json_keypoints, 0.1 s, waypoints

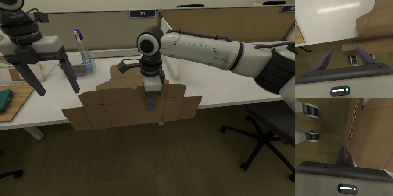R 501 -65 829, 1 0 -100, 100 1 1, 3. L 523 239 932, 0 0 -100, 0 -100 0, 100. Base. Camera 151 -10 1224, 71 -9 -70, -13 -99 0
{"right": {"points": [499.9, -65.2, 949.1, 489.5, -65.5, 829.0, 512.3, -65.4, 829.2]}, "left": {"points": [522.8, 239.1, 1052.0, 523.2, 179.5, 931.8, 523.1, 299.3, 932.1]}, "base": [0.0, 0.0, 0.000]}

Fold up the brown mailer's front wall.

{"right": {"points": [455.3, -67.5, 974.8, 471.7, -67.7, 855.5, 491.4, -67.6, 859.9]}, "left": {"points": [523.6, 239.8, 1051.2, 524.0, 180.2, 931.0, 523.8, 300.0, 931.3]}, "base": [0.1, 0.0, 0.000]}
